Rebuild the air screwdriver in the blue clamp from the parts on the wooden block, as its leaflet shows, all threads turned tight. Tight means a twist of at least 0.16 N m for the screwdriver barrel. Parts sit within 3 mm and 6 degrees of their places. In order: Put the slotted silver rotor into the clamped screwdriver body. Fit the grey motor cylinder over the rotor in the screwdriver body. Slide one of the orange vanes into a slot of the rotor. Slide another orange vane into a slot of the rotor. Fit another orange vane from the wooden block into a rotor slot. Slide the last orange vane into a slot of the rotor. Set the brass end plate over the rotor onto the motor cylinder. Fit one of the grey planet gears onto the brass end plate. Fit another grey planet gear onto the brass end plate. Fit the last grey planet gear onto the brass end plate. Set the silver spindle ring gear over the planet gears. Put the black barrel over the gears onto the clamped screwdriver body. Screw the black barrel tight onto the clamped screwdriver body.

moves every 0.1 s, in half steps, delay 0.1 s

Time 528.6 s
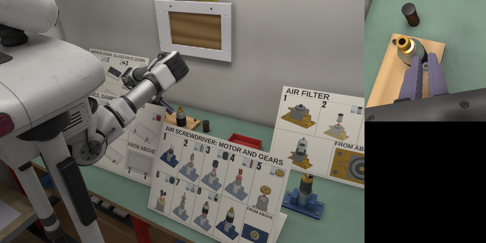C533 R475675539568572487479502402009e483598478

R569452425499514501500e545466421
R571466422500514500500e547478415
R573480417500512500500
R576488417499512499500
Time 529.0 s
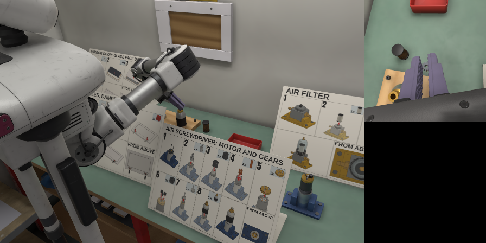C533 R488664524566573480470501405009e492590462

R577494416499514499500
R577498416500514500500
R577500416500514500500
R574502416500512500500
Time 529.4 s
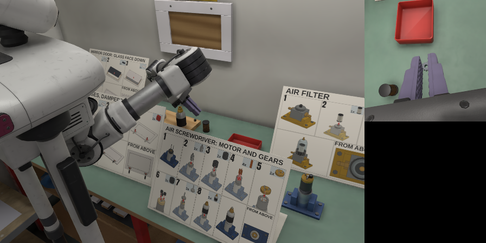C533 R504662507564572474461501408009e499586444

R574504416500512500500e520506415
R576504417500512500500e517510415
R577504416500514500500e510508416
R576504417500514500500e512524415
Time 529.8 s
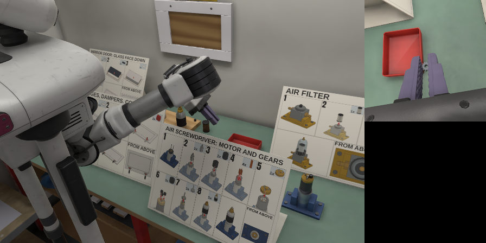C533 R520663489561573469453501412009e502586426

R576504417500512500500e508526416
R576504417499512499500
R574504416499512499500
R574504416500514500500
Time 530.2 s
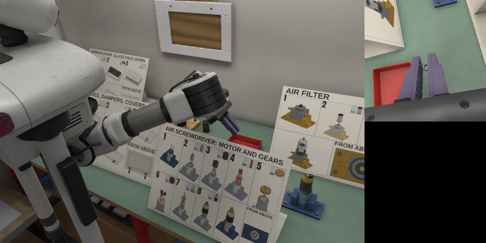C533 R537664471558573463445501416009e504589409

R577504416500514500500
R576504417500512500500e494522439
R574504419500512500500e497536439
R576504417501512499500e494530448
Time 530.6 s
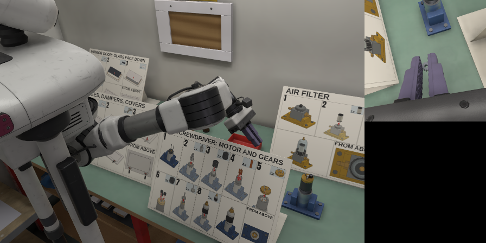C533 R552664454554573457437501422009e502591396

R577504419500512497500
R576504417499512499500
R573504420500512500500
R570506423500512500500
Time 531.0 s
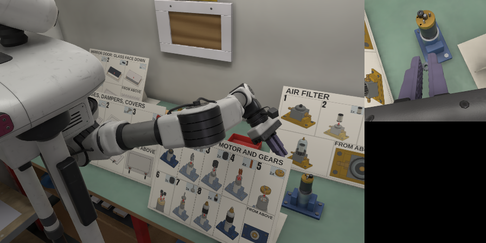C533 R568665436550572452430501428009e501596387

R554510441501508499500
R536516459501504499500
R518510481
R507504496
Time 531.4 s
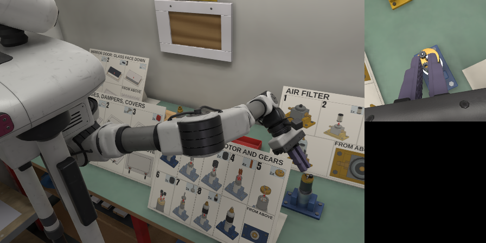C533 R580667423547573450426501433009e500599384

hold
hold
hold
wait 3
R500504500
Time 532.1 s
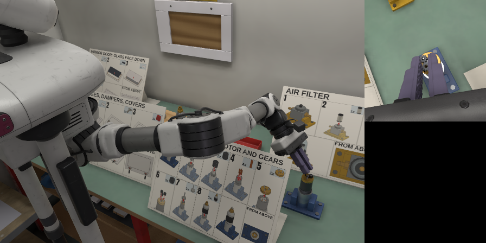C533 R581668423547573450426501433009e500599384

R500508500
R500512500
R500512500
R500512500
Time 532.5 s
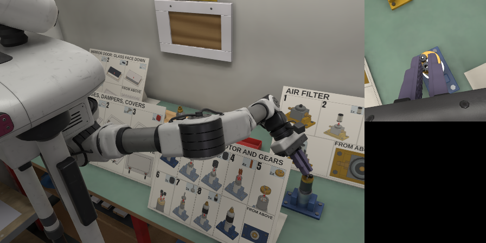C533 R581670423547573450426501433009e501600384

R500512500
R500508500
R500504500
R500500500
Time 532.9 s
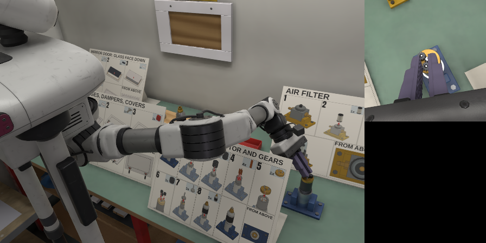C533 R581671423547572450426502433009e501601384

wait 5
R500500500500500500510
R500500500500500500506
hold
hold
hold
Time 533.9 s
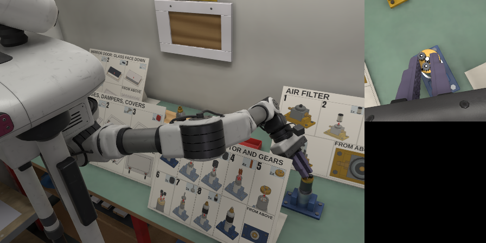C533 R581671423547573450426501433020e501601384

hold
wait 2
R497476503500498503505
R493454513503494506500
R474456545507488507500
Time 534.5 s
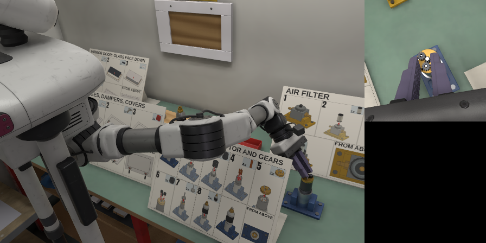C533 R581670423547573450426501432015e501600384

R455476576509482508500
R445492593509478511500
R442500599510476512500
R441502601510476512500
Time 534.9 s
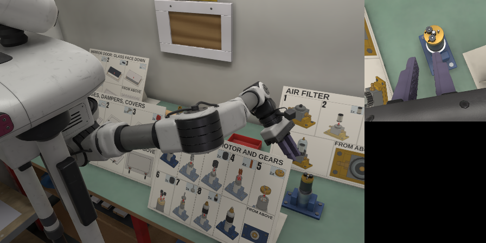C533 R573664436548578460435501424020e500596385

R438502601509478514500
R438504601509478514500
R439504599507478513500
R439502599507476513500
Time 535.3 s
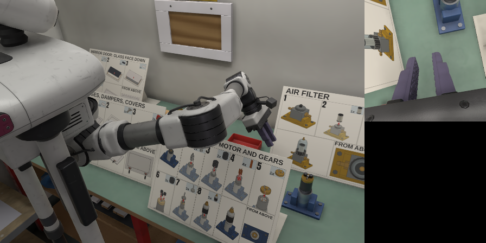C533 R560664457546585473448500414020e502596390

R438502601506476514500
R439502599505478515500
R439502599505478515500
R438504598505478515500
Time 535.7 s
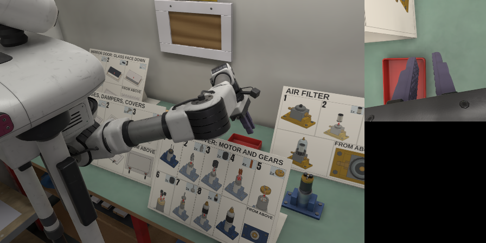C533 R547664478541590484463500407020e505598400

R436502599505478515500
R438502598505476515500
R438502598505476515500
R436502597503478514500
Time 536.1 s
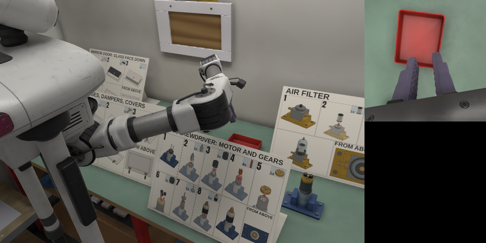C533 R534665499532594493479499402020e508600414

R438500598503478514500
R438502598502478516500
R436506597500476517500
R436510597499476516500
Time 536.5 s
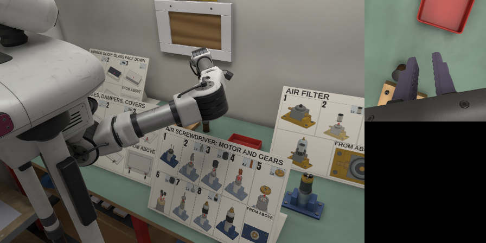C533 R520665520523597499496500400020e507604430

R436514597500478514500
R438522595500478514500
R440532589500478514500
R448552578498478514500
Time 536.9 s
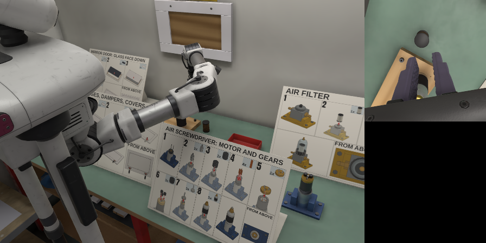C533 R507668540511599501512499401020e504608449

R458568562498478514500
R471568539497482511500
R484556520499488507500
R495532509500494503500
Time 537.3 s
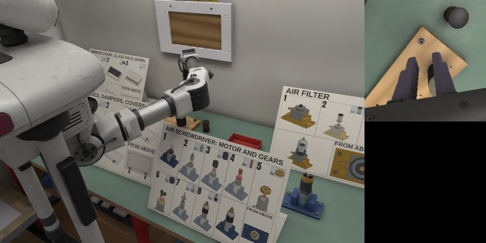C533 R498681553501600499527499404020e498617463

hold
R500500500
hold
hold
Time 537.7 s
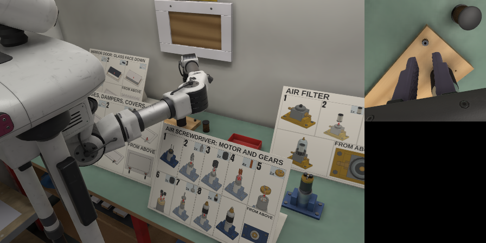C533 R497685554500600499530499405020e497620464

Re499476499
Re493446504
Re486428509
R501500499e482430510
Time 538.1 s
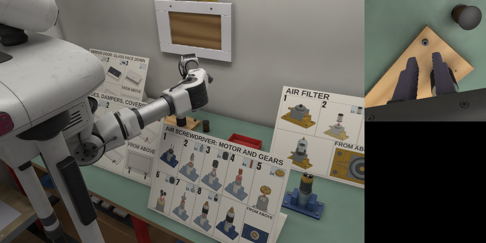C533 R497685554500600499530499405020e497615465

Re478434515
Re474438516
Re469442518
Re467446521
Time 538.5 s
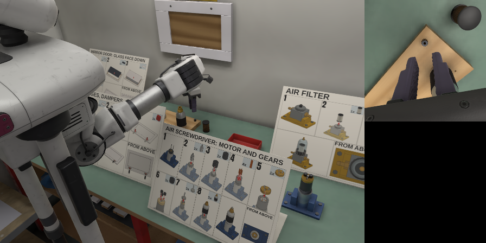C533 R497685554500600499530499405020e492601468

R501498499e464450521
Re461454524
Re460460525
R501498501e462466522
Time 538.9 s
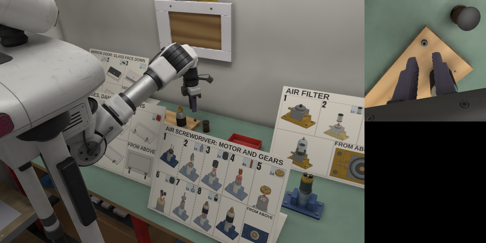C533 R497685554500600499530499405020e485590472

Re476482513
hold
hold
hold
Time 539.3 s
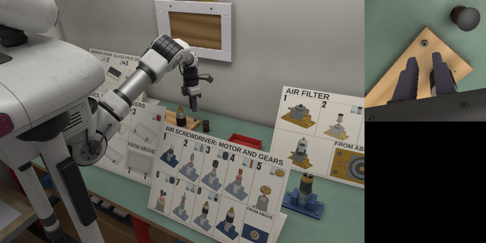C533 R497685554500600499530499405020e479586475

R499518499
R499538499e518528498
R499552499501500501500e525540496
R500554500e525546496
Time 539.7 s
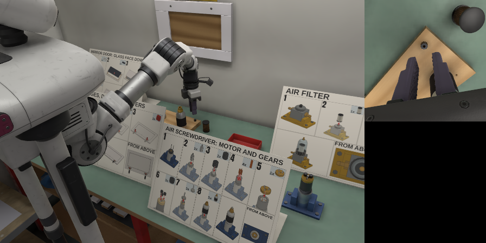C533 R497690554500600499530499405020e481588475

R500550500e521544498
R499538501501500499500e520538497
R499524501e515528495
R500512500e510516495
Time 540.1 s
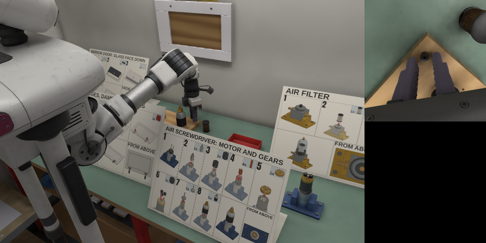C533 R497699554500600500530500405020e486597475

hold
R500500500
hold
R500500500500500500480
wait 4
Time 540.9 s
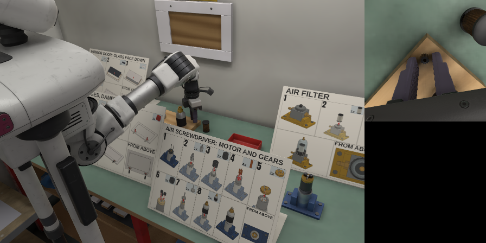C533 R497700554500600500530500405020e487599474

hold
hold
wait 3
R500480500500498500500e505496491
R501456496500496500500e515492478
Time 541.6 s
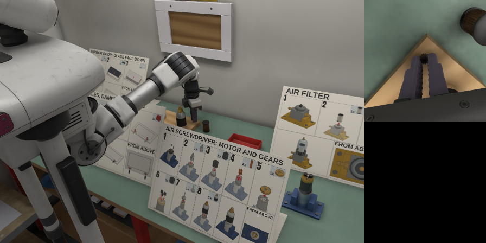C533 R497700554500600500530500405009e487599474

R509430481500492500500e528484455
R520418467500490500500e538484440
R534424447499488501500e545488421
R543440428499488501500e542484418
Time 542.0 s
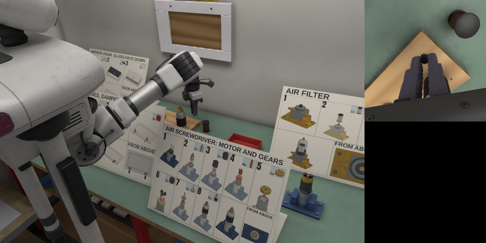C533 R499687551501600501535500406009e492596466

R551462414499488501500e540488408
R554478408500486500500e538496404
R557488405500486500500
R557490405499488501500
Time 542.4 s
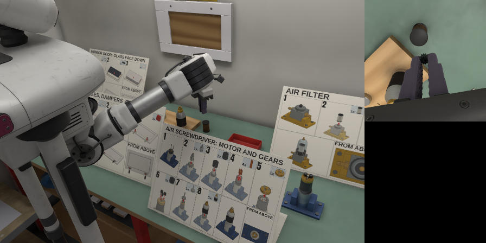C533 R509678534500600501543500410009e501594447

R557490405499488501500e520502412
R557490405500488500500e520514409
R557490405499488499500e512508409
R557490405500486500500
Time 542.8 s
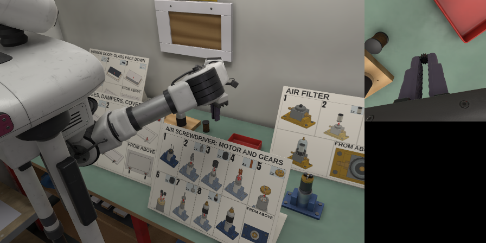C533 R521675514500600501551500414009e505594427

R557490405499486501500
R555490404499488501500
R557488405500488500500
R557488405500488500500
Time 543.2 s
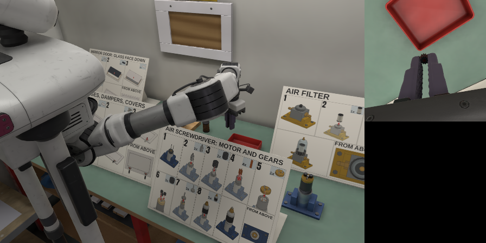C533 R533673494500600500559500420009e505594410

R557490405500486500500
R557492405499486499500
R558490406499488499500
R558488406500488500500
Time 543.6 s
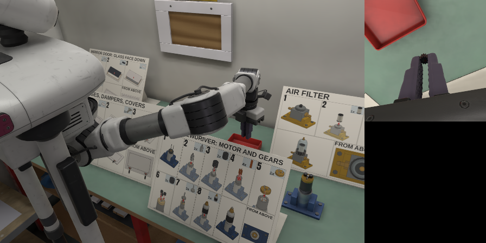C533 R545671474501600500567500426009e503593396

R557490405500488500500
R557490405500488500500
R557490405500486500500
R558490406500486500500
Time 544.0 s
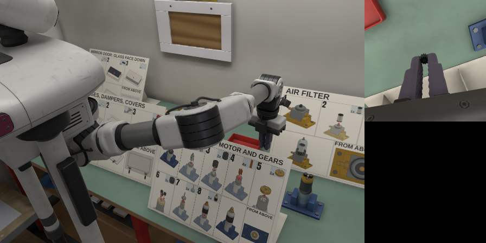C533 R557669454501600500573500432009e500595385

R557492405499488499500
R558492406499488499500
R557494408499488499500
R553500412500488500500
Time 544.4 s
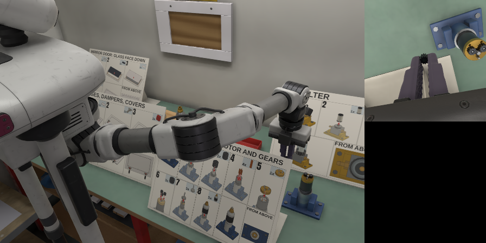C533 R569667434501600500580500439009e498598379

R539512432500490500500
R526522455
R514518480499498499500
hold
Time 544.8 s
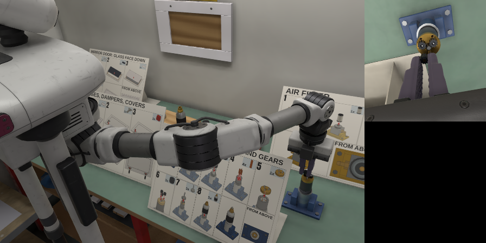C533 R578669419500600500583500445009e498602377

hold
hold
R500500500
R500504500
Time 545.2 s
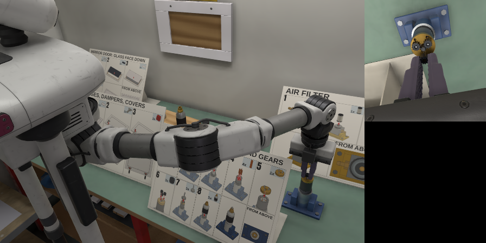C533 R578670419501600500584499445009e498602377

R500508500
R500510500
R501508501
R501508501
